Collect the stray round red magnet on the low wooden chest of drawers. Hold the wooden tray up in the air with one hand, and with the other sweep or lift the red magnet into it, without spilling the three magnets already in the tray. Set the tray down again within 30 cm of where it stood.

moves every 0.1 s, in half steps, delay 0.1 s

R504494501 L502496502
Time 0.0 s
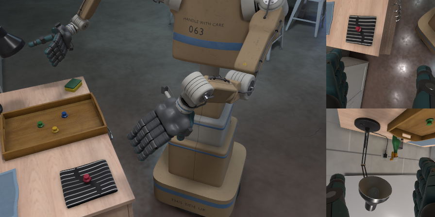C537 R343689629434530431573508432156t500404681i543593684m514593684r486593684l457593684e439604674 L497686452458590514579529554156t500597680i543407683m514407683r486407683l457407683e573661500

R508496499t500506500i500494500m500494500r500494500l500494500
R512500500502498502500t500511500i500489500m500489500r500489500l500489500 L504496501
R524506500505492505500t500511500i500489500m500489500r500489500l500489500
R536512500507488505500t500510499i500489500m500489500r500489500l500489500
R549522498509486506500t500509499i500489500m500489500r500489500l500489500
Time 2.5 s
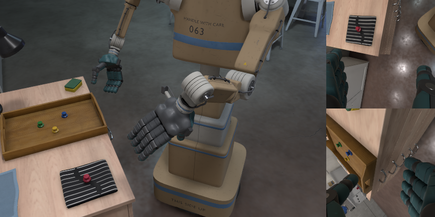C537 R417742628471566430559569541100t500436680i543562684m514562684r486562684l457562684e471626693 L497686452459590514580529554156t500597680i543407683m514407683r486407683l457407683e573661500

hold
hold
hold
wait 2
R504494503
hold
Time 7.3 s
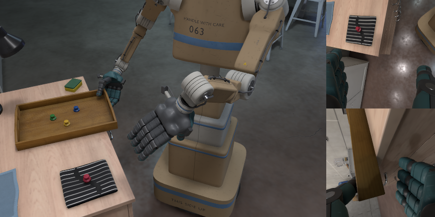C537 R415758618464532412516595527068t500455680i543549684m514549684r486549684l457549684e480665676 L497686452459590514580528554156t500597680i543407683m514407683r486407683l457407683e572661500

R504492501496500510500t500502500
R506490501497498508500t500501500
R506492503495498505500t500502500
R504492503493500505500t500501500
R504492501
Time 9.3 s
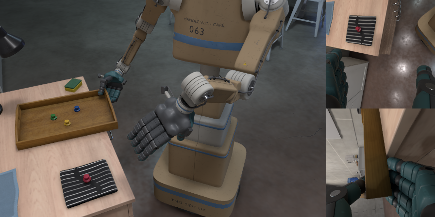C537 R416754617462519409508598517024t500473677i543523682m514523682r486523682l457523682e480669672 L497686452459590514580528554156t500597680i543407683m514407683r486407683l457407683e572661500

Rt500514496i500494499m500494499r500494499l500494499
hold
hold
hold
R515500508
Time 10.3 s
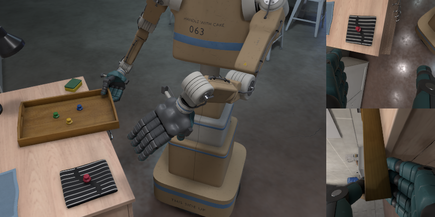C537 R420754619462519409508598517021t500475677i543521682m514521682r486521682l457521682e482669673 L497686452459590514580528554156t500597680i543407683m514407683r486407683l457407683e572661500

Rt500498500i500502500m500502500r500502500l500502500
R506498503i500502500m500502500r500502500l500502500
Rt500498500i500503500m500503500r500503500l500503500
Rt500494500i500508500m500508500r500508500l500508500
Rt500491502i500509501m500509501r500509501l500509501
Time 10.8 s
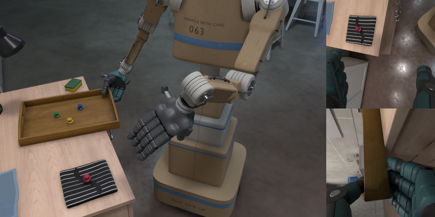C537 R420754619462518409507598516028t500471678i543525682m514525682r486525682l457525682e483669673 L497686452459590514580528554156t500597680i543407683m514407683r486407683l457407683e572661500

Rt500489502i500508501m500508501r500508501l500508501
Rt500489503
Rt500496501
Rt500501500
R500496500500502500500t500503500
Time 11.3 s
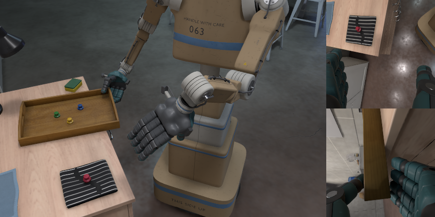C537 R421754619462517409507599516048t500460680i543533683m514533683r486533683l457533683e483670673 L497686452459590514580528554156t500597680i543407683m514407683r486407683l457407683e572661500

R499498496500506500500
R497498491500510500500
R496498487500512500500i500501500m500501500r500501500l500501500
R494496487500514500500
R496498489500512500500
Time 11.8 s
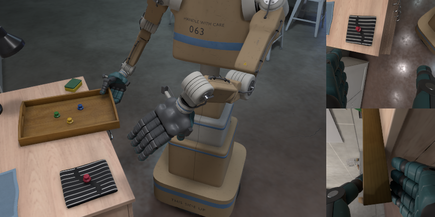C537 R419755617455517412508599515045t500463680i543534683m514534683r486534683l457534683e485669673 L497686452459590514580528554156t500597680i543407683m514407683r486407683l457407683e572661500

R499498494500508500500
R501496496
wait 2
Rt500502500i500498500m500498500r500498500l500498500
Rt500505500i500496500m500496500r500496500l500496500
Ri500496500m500496500r500496500l500496500
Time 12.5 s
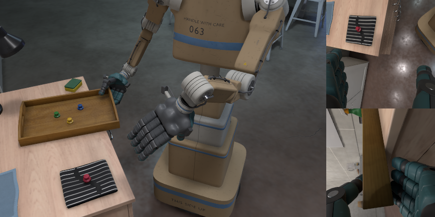C537 R418755615450517415509598515045t500463680i543534683m514534683r486534683l457534683e487669674 L497686452459590514580528554156t500597680i543407683m514407683r486407683l457407683e572661500

Rt500505500i500496500m500496500r500496500l500496500
Rt500505500i500496500m500496500r500496500l500496500
Ri500496500m500496500r500496500l500496500
Rt500504500i500496500m500496500r500496500l500496500
Rt500504500i500496500m500496500r500496500l500496500
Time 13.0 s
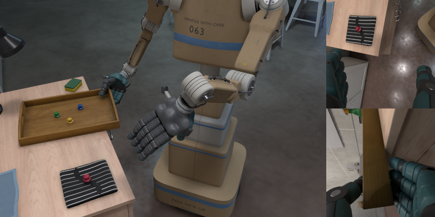C537 R418755616451517415509598515033t500469680i543528683m514528683r486528683l457528683e487669674 L497686452459590514580528554156t500597680i543407683m514407683r486407683l457407683e572661500

Rt500504500i500496500m500496500r500496500l500496500
Rt500504500i500496500m500496500r500496500l500496500
Rt500504500i500496500m500496500r500496500l500496500
Rt500504500i500496500m500496500r500496500l500496500
Rt500504500i500496500m500496500r500496500l500496500
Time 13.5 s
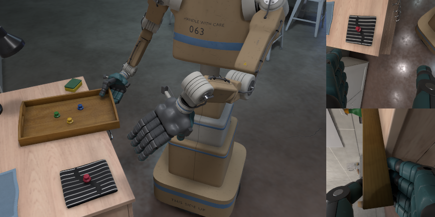C537 R418755615451517415509598515022t500474680i543522683m514522683r486522683l457522683e487669674 L497686452459590514580528554156t500597680i543407683m514407683r486407683l457407683e572661500

Rt500504500i500496500m500496500r500496500l500496500
Rt500504500i500501500m500501500r500496500l500496500
R502496500t500504500r500501500l500501500
Rt500504500l500501500
Rt500504500
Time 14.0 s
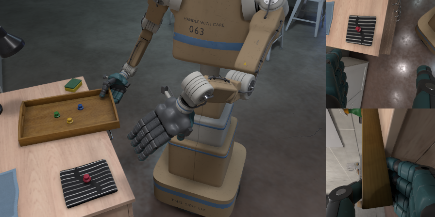C537 R418755616451517415509598515014t500480680i543520683m514520683r486520683l457520683e487669674 L497686452459590514580529554156t500597680i543407683m514407683r486407683l457407683e572661500

Rt500504500
Rt500504500
Rt500504500
Rt500504500
Rt500504500
Rt500499500
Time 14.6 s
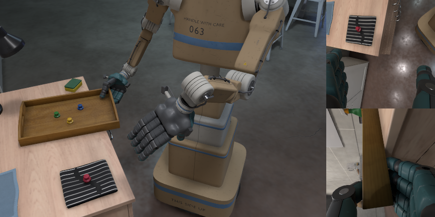C537 R418755616451517415509598515009t500486680i543520683m514520683r486520683l457520683e487669674 L497686452459590514580528554156t500597680i543407683m514407683r486407683l457407683e572661500

Rt500504498i500497499m500497499r500497499l500497499
Rt500508497i500496499m500496499r500496499l500496499
Rt500508497
Rt500508496i500496499m500496499r500496499l500496499
Rt500510495i500495498m500495498r500495498l500495498
Rt500512494
Rt500513494i500494498m500494498r500494498l500494498
Rt500515493i500493498m500493498r500493498l500493498
Rt500516492
Ri500492497m500492497r500492497l500492497
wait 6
R502494502
R502492502497500504500
R502488502493500505500
R502484500491500505500
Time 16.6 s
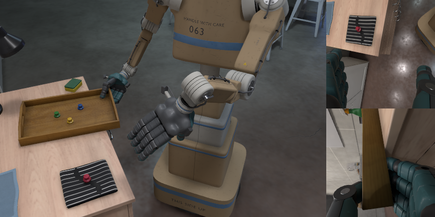C537 R418755616450516415508599514004t500489678i543518683m514518683r486518683l457518683e487670674 L497686452459590514580528554156t500597680i543407683m514407683r486407683l457407683e572661500

R504476499491500507500
R505470497489500508500
R507464495489498508500
R508460491489498508500t500513495i500490497m500490497r500490497l500490497
R510452489488496510500
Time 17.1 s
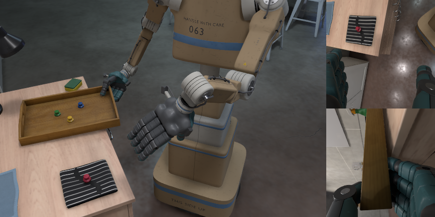C537 R419749615451511414507599509004t500491677i543520683m514520683r486520683l457520683e488669675 L497686452459590514580528554156t500597680i543407683m514407683r486407683l457407683e573661500

R512448486
R512448486488496510500i500487496m500487496r500487496l500487496
R510452485486494510500
R508458487486494512500
R508464489486496512500
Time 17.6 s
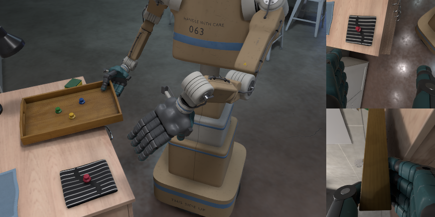C537 R421739612454511412507599509005t500491677i543521684m514521684r486521684l457521684e490660683 L497686452459590514580528554156t500597680i543407683m514407683r486407683l457407683e573661500

R505472493t500511495
R503480496
hold
Rt500511496l500486495
R502490498
